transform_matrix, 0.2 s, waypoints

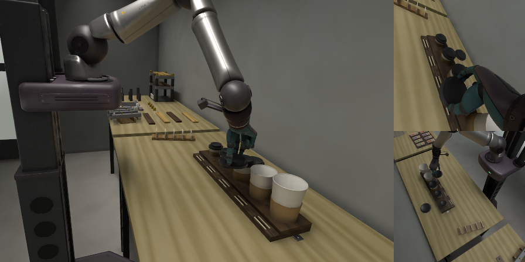R 469 -263 150, 0 0 -100, 77 64 0, 71, tips 15 4 124, 24 90 125, 6 89 125, -10 41 64, -22 39 58. Base. Camera 68 -852 448, 39 87 -30, 92 -39 7
matrix: -0.636 0.772 -0.003 0.469 0.772 0.636 -0.001 -0.263 0.001 -0.003 -1.000 0.150; gripper: 0.071; thumb: 0.015 0.004 0.124; index: 0.024 0.090 0.125; middle: 0.006 0.089 0.125; ring: -0.010 0.041 0.064; little: -0.022 0.039 0.058
base: 0.000 0.000 0.000

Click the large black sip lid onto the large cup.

matrix: -0.620 0.785 0.002 0.548 0.785 0.620 -0.005 -0.308 -0.005 -0.001 -1.000 0.155; gripper: 0.067; thumb: 0.015 0.006 0.124; index: 0.024 0.088 0.125; middle: 0.006 0.088 0.125; little: -0.021 0.039 0.058
